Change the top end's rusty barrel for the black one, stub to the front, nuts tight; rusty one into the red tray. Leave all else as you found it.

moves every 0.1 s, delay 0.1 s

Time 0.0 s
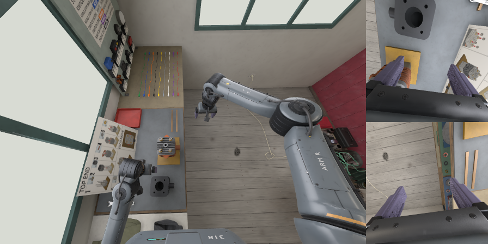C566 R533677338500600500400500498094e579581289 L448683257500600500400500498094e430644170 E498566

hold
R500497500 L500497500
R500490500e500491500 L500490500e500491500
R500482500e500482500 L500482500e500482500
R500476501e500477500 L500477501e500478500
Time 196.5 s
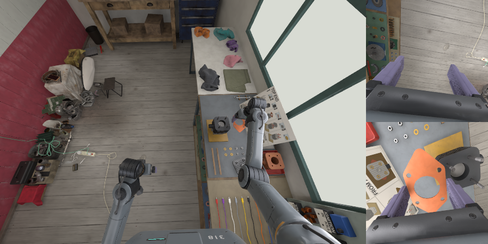C567 R596692334500600500401500510080e576641245 L453683253500600500400500496094e436645165 E498566

R458500507500491500500
R462500507500492500500
R469501506500494500500
R480506504500496501500
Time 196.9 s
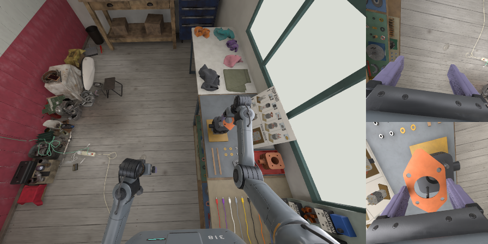C567 R579692337501600500400501498080e571641246 L453683253500600500400500496094e436645165 E498566

R492509501
R499506500
R500502500
hold
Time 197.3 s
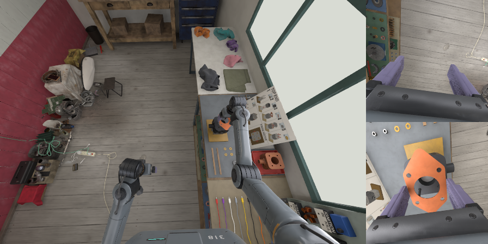C567 R575694337500600500400500496080e569641247 L453683253500600500400500496094e436645165 E498566

hold
R500503501
R500507501
R500508501
R500506500
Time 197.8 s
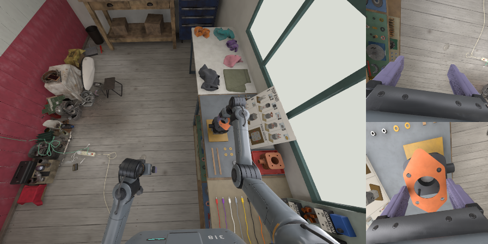C567 R575696337500600500400500496080e569641247 L453683253500600500400500496094e436645165 E498566

R500503500500499499500
hold
R500500500500500500500
hold
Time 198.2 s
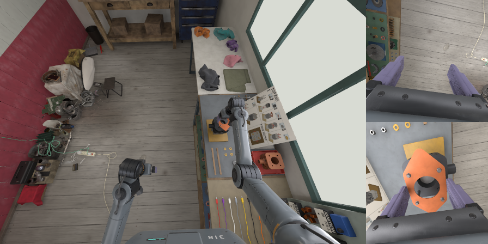C567 R575698337501600500400501495080e570641247 L453683253500600500400500496094e436645165 E498566

R500501500
R500507500
R500513500
R501517500
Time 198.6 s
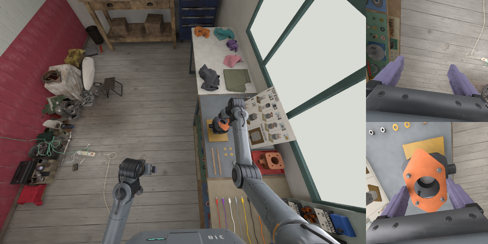C567 R575699337500600500400500495080e570641247 L453683253500600500400500496094e436645165 E498566

R501518501
R500515500
R500510500
R500508500
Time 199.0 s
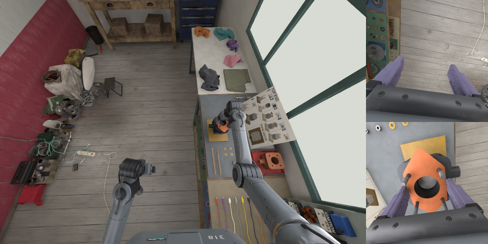C567 R575706337500600500400500495080e570640248 L453683253500600500400500496094e436645165 E498566

R500507500
R500504500
hold
hold
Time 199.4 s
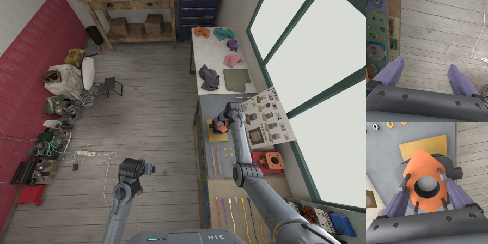C567 R575709337500600500400500495080e570640248 L453683253500600500400500496094e436645165 E498566

R500501500500500500512
hold
hold
hold
hold
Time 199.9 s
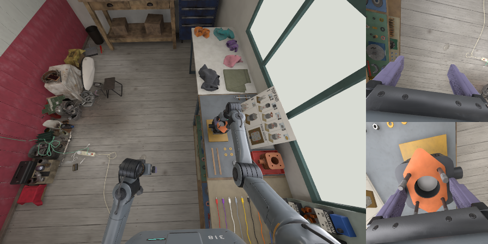C567 R575709338500600500400500495092e570640248 L453683253500600500400500496094e436645165 E498566

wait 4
Re505499501
hold
Re508497503
Re510496505
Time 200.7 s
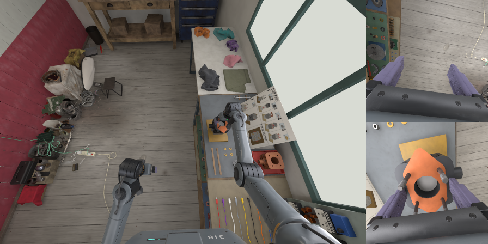C567 R575709338500600500400500495092e571640249 L453683253500600500400500496094e436645165 E498566

Re510496506
Re509495506
R500493500
R500483500
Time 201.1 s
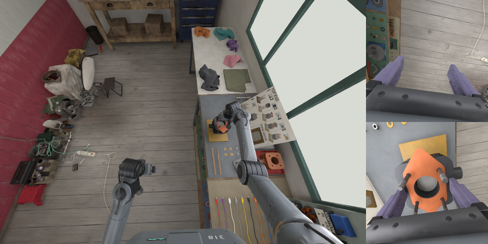C567 R575709338500600500400500495092e575638251 L453683253500600500400500496094e436645165 E498566

R499472500
R500465500
R504468493500502500500
R510477484500504500500
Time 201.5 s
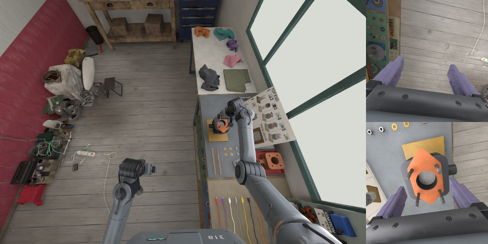C567 R575698337500600500400500495092e572639250 L453683253500600500400500496094e436645165 E498566

R517488468499508500500
R524495455499512500500
R529499447500514500500e484517462
R531501445500515500460e483514463
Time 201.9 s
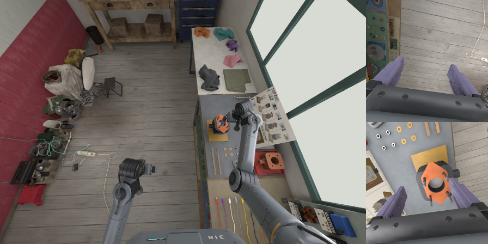C567 R582691325500600500400500507092e566645239 L453683253500600500400500496094e436645165 E498566

R530506445499514499460e486511463
R529512446499513499460
R528521449499512500500
R526530453500511500500
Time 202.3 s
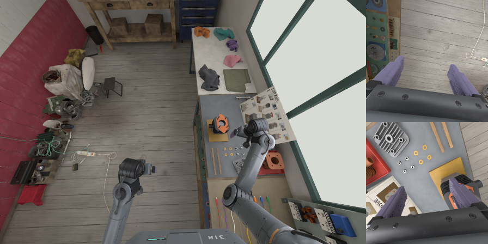C567 R595694301500600500404500528092e560650223 L453683253500600500400500496094e436645165 E498566

R523537457500509500463
R522542460500507500500
R521545463500507500500
R520546464500507500500
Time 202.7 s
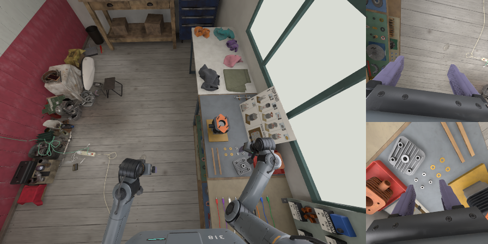C567 R606709282500600500409500541052e562652207 L453683253500600500400500496094e436645165 E498566

R518544467500506500500
R516541471500505499500
R511533481
R505523491501501500500
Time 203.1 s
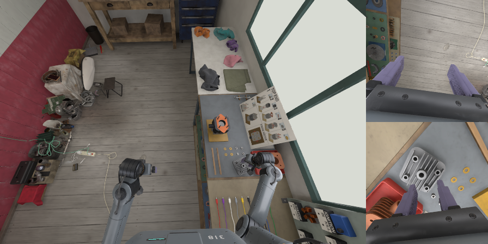C567 R615729268500600499413500549044e571652195 L453683253500600500400500496094e436645165 E498566

R501512499
R500504500500500500500
hold
R500500500
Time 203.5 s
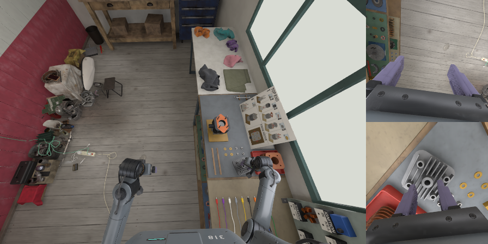C567 R616735265500600500413500550044e575651193 L453683253500600500400500496094e436645165 E498566

hold
R499505500500501500500
R498512500500502500500
R498515499
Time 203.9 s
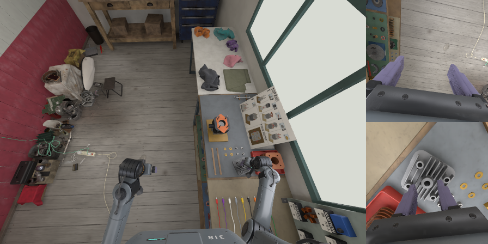C567 R616737265500600500414500551044e575651193 L453683253500600500400500496094e436645165 E498566

R499514499
R500509500
hold
R500500500500500500460
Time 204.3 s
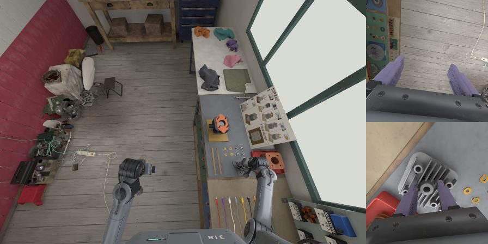C567 R615742265500600500414500552044e577651194 L453683253500600500400500496094e436645165 E498566

R500500500500500500460
R500500500500500500460
hold
R500501500500500500463
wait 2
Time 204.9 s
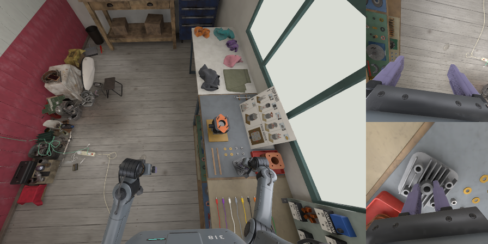C567 R615742265500600500414500552028e577651194 L453683253500600500400500496094e436645165 E498566

hold
R500490501500501500500
R499478502500502500500
R496465510500504500500
R492454517500505500500
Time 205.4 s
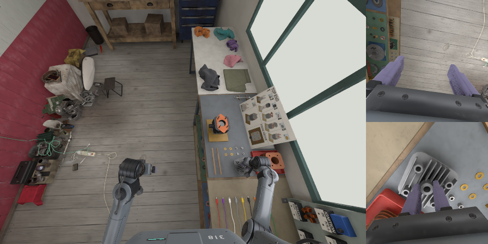C567 R615736266500600500416500553027e575651193 L453683253500600500400500496094e436645165 E498566

R488448525500505500500
R486447528500506500500
R485446530500506500500
R485446530500506500500
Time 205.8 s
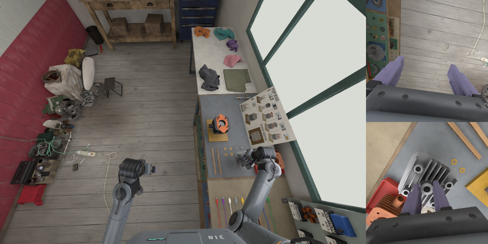C567 R609714276500600499421500561027e564652200 L453683253500600500400500496094e436645165 E498566

R484447532501506499500
R482449534501505500500e491497531
R480455539500505500500e497496535
R477463546500505500500e504495536
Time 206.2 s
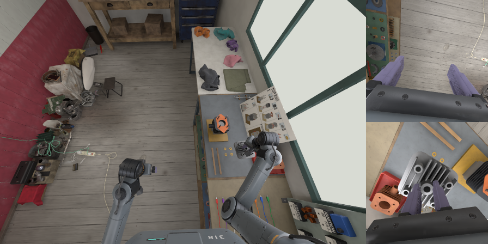C567 R601692289500600500426500567027e558651212 L453683253500600500400500496094e436645165 E498566

R474475551500504500500e510494535
R472486554501503500500e512493535
R470494555501502500500e512491536
R470498554500502500500
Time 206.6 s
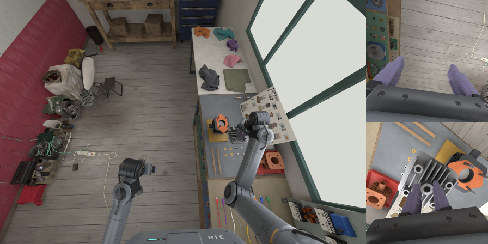C567 R589683311500600500430500571027e561649228 L453683253500600500400500496094e436645165 E498566

R472499553500502500500
R475499549501501500500
R480499537501501500500
R487500525
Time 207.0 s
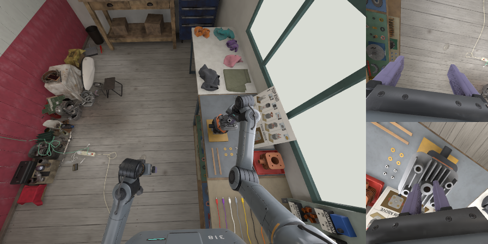C567 R577684333501600499432501573027e566643244 L453683253500600500400500496094e436645165 E498566

R493505513
R498508505
R500505500
hold
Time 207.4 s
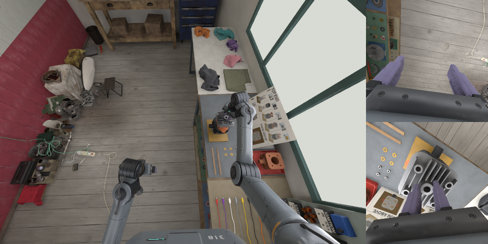C567 R575687337500600499432501573027e568640249 L453683253500600500400500496094e436645165 E498566

R500498501
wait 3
R500498501
R500498502
hold
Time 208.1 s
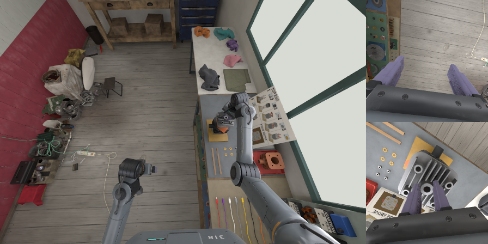C567 R575687337500600500432501573027e568640249 L453683253500600500400500496094e436645165 E498566

hold
hold
R500501500
R500503500501500501500
R500505500
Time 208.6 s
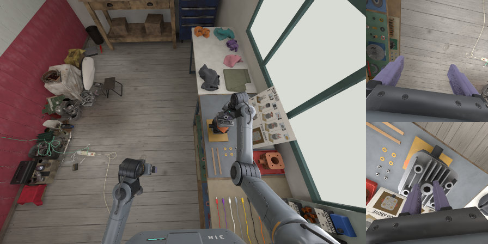C567 R575687338500600500432500573027e568640249 L453683253500600500400500496094e436645165 E498566

R500505500500500500500
R500504500
R500503500
R500501500
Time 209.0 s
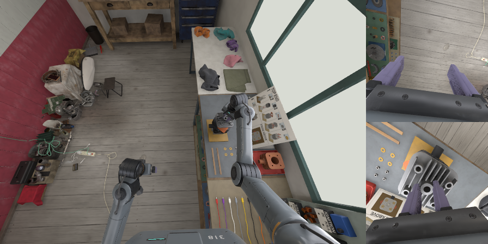C567 R575690337500600500432500573027e568640248 L453683253500600500400500496094e436645165 E498566

hold
hold
R500505501
R500512501
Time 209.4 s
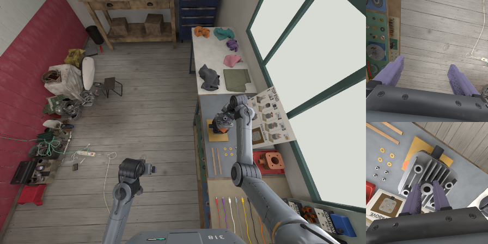C567 R575691337500600500432500573027e569640248 L453683253500600500400500496094e436645165 E498566

R500515500
R500515500
R500512501
R501509501
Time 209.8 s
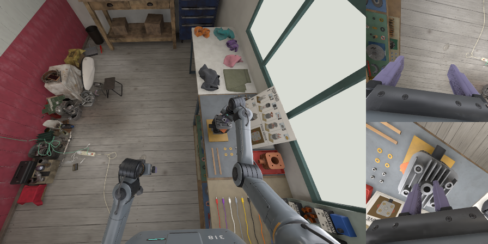C567 R575697337500600500432500573027e570640248 L453683253500600500400500496094e436645165 E498566

R500506500
R500505500
hold
hold
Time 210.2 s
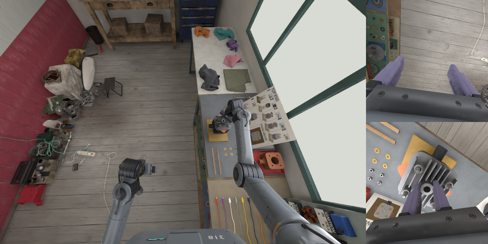C567 R575701337500600500432500573027e571640248 L453683253500600500400500496094e436645165 E498566

hold
R500501500500500500517
hold
hold
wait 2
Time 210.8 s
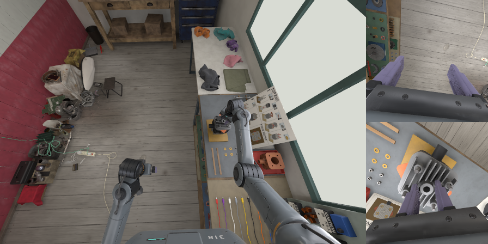C567 R575701338500600500432500573042e571640248 L453683253500600500400500496094e436645165 E498566

hold
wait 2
R500491500500498500500
R501481498500496500487
R502476493500495500500
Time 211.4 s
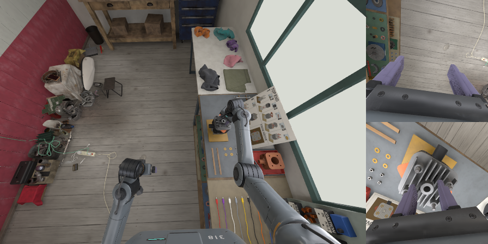C567 R575700337500600500431500572044e571640248 L453683253500600500400500496094e436645165 E498566

R504479482500493500500
R508487466500491500500
R512496451499490500500
R515504443499489500500
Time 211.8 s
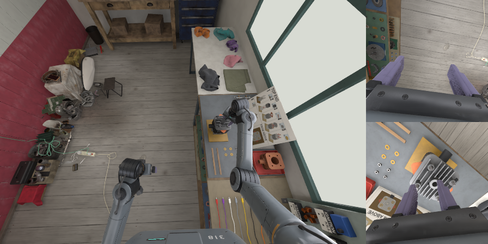C567 R577691329500600501424499565036e567644241 L453683253500600500400500496094e436645165 E498566

R515510443500488500500e481513456
R513523447499487500500
R511536455499487500500
R509547465500488500500
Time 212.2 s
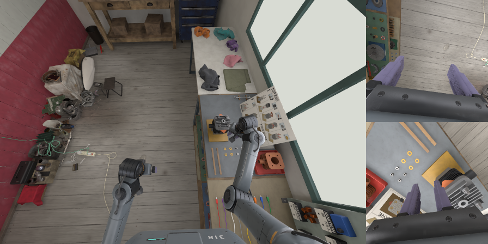C567 R583696306500600501414500550031e560650222 L453683253500600500400500496094e436645165 E498566

R507554474500488500500
R505557479500488500500
R505556481500489500500
R504553483500491500500
